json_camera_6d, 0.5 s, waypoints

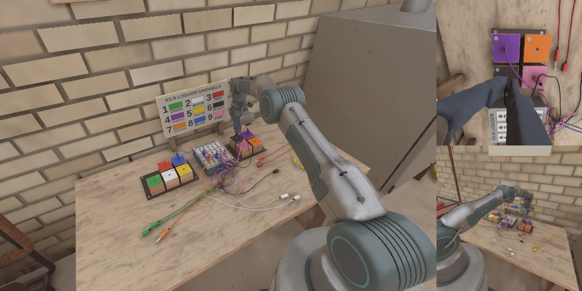R 105 -80 1096, 3 79 61, 21 59 -78, 8. Base. Camera 760, -3 -77 -64
{"arm": {"position": [0.105, -0.080, 1.096], "rotation": [0.976, -0.156, 0.150, 0.214, 0.587, -0.781], "gripper": 0.008}, "base": [0.000, 0.000, 0.000]}

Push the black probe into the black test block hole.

{"arm": {"position": [0.104, -0.067, 1.102], "rotation": [0.976, -0.156, 0.150, 0.214, 0.590, -0.779], "gripper": 0.000}, "base": [0.000, 0.000, 0.000]}
